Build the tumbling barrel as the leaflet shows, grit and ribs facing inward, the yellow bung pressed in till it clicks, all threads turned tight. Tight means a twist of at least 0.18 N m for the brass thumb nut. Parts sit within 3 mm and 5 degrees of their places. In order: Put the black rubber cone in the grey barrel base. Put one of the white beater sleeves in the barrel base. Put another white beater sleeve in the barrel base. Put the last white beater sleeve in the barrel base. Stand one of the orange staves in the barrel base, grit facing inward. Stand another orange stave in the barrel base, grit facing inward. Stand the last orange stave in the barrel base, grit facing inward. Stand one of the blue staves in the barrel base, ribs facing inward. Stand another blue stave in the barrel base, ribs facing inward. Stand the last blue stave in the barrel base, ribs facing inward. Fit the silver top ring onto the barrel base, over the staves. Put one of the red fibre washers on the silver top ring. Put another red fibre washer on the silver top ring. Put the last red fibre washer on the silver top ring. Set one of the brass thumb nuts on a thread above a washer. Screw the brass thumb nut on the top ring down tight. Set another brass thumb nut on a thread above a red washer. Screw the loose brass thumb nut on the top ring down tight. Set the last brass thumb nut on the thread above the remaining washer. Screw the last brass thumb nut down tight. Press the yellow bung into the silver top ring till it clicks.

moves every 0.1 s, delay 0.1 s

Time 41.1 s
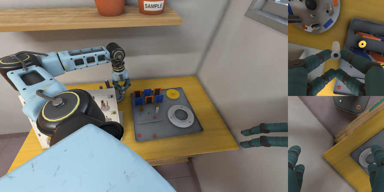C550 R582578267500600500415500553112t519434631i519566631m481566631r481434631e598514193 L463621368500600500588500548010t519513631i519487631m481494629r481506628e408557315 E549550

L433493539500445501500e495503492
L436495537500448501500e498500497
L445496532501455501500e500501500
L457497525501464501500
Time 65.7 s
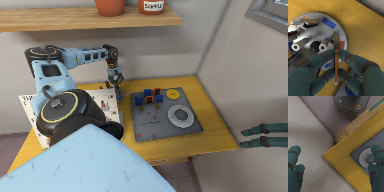C550 R582579267500600500415500553112t519434631i519566631m481566631r481434631e598514192 L452637392500600499584500554000t519509630i519492631m481492630r481508631e419557328 E549550

hold
Lt500491496i500515492m500513494r500486493
Lt500497499i500505498m500504498r500495498
Lt500501500i500499500m500499500r500501500
Lt500503500i500497500m500497500r500503500
Lt500505500i500496500m500496500r500505500
hold
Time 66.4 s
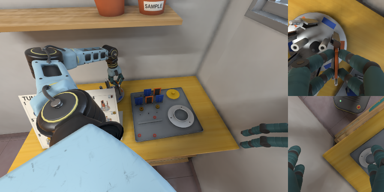C550 R582579267500600500415500553112t519434631i519566631m481566631r481434631e598514192 L452637392500600500584500554006t519511631i519489632m481489631r481511631e419557328 E549550

Li500495500m500497500
Li500497500m500498500r500502500
Lt500501500m500498500
hold
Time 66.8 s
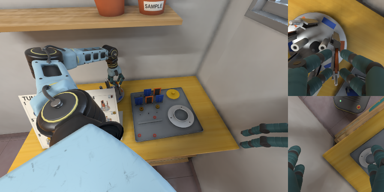C550 R582579267500600500415500553112t519434631i519566631m481566631r481434631e598514192 L452637392500600500584500554013t519514631i519485631m481486631r481514631e419557328 E549550

Lr500501500
hold
hold
hold
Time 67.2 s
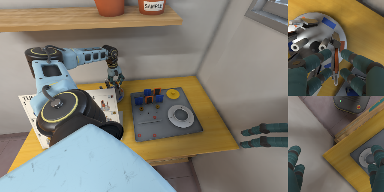C550 R582579267500600500415500553112t519434631i519566631m481566631r481434631e598514192 L452637392500600500584500554014t519515631i519485632m481485631r481515631e419557328 E549550

L500488499
L502477498500499500500
L516471491500490500500
L533473482500480500500
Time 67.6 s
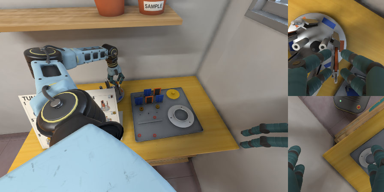C550 R582579267500600500415500553112t519434631i519566631m481566631r481434631e598514192 L453634392500600500584500554014t519515631i519485632m481485631r481515631e418557326 E549550

L550482474500470500500
L562490468500463500500
L568497465500459500500
L571501463500457500500
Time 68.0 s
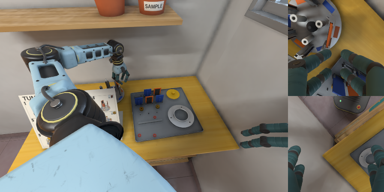C550 R582579267500600500415500553112t519434631i519566631m481566631r481434631e598514192 L467628385500600500564500577014t519515631i519485632m481485631r481515631e420556328 E549550

L572503463500457499500
L571505463500457499500
Re500500500 L570507464500458499500e538494524
L566510465499459499500
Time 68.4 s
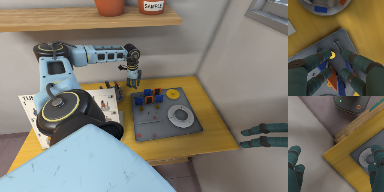C550 R582579267500600500415500553112t519434631i519566631m481566631r481434631e598514192 L489629375500600501524499597014t519515631i519485632m481485631r481515631e429555334 E549550

L554511471500465499500
L540511478500473499500
L524509486500483499500
hold
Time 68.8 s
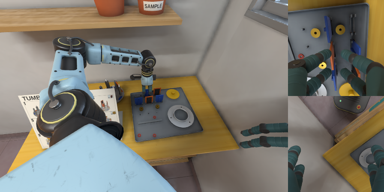C550 R582579267500600500415500553112t519434631i519566631m481566631r481434631e597514192 L505633367500600501489499599014t519515631i519485632m481485631r481515631e438554340 E549550

hold
hold
hold
hold
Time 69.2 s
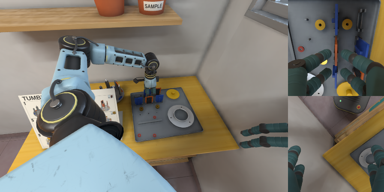C550 R582578267500600500415500553112t519434631i519566631m481566631r481434631e598514192 L508634366501600500484500599014t519515631i519485632m481485631r481515631e439554340 E549550

L500507499500500501500
L500514499
L500520498
L500520498
L500518498
